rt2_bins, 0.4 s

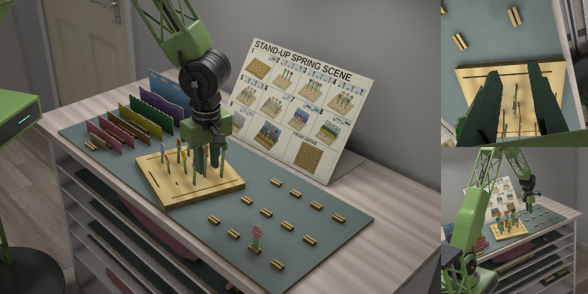R 815 -9 135, 1 2 -100, -59 -81 -2, 30. Base. Camera 1149 -917 806, -27 80 -53, 95 32 1

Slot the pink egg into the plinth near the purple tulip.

0 189 89 124 126 130 146 181 128 128 128
